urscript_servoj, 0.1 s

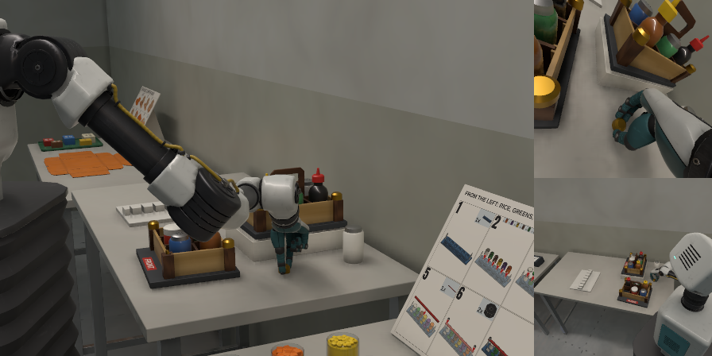R joints -4 46 86 45 -46 2, 424 -514 867, 0 0 -100, 100 -7 0, 20, tips 15 27 124, 24 61 126, 6 63 125, -10 40 61, -21 39 55. Torso joints 457. Base. Camera -1130 -676 1431, 97 12 -23, 12 -99 -2
servoj([-0.0703, 0.8036, 1.5040, 0.7846, -0.8052, 0.0343])
rq_move(203)
set_thumb([0.015, 0.027, 0.124])
set_index([0.024, 0.061, 0.126])
set_middle([0.006, 0.063, 0.125])
set_ring([-0.010, 0.040, 0.061])
set_little([-0.021, 0.039, 0.055])
set_torso([0.457])
set_base([0.000, 0.000, 0.0000])

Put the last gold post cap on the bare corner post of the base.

rq_move(242)
set_thumb([0.016, 0.039, 0.121])
set_index([0.023, 0.054, 0.124])
set_middle([0.006, 0.058, 0.123])
set_ring([-0.010, 0.040, 0.058])
set_little([-0.021, 0.040, 0.053])
